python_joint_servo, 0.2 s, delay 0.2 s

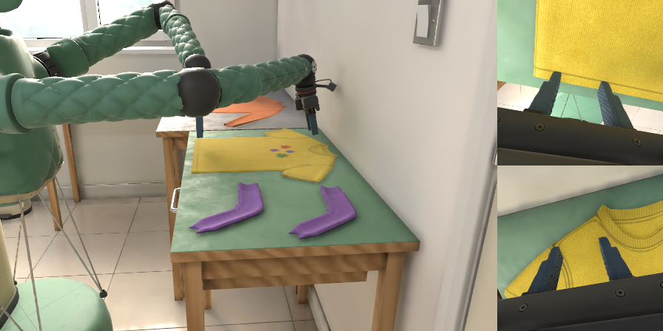R joints 94 5 -92 58 84 -83 54, 993 134 828, 21 0 -98, 1 -100 0, 50. L joints 119 42 -119 125 102 -71 76, 613 131 827, 0 0 -100, 1 -100 0, 50. Torso joints 455. Base. Camera 670 -1247 1220, 7 93 -35, 100 -8 0
right.servo_j([1.632, 0.079, -1.606, 1.012, 1.463, -1.445, 0.938])
right.gripper.move(0.050)
left.servo_j([2.078, 0.734, -2.074, 2.187, 1.788, -1.243, 1.331])
left.gripper.move(0.050)
torso.move(0.455)
base.move(0.000, 0.000, 0.000)

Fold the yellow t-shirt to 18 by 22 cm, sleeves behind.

right.servo_j([1.615, 0.082, -1.620, 1.017, 1.455, -1.423, 0.942])
left.servo_j([2.051, 0.727, -2.092, 2.197, 1.748, -1.217, 1.353])
torso.move(0.456)
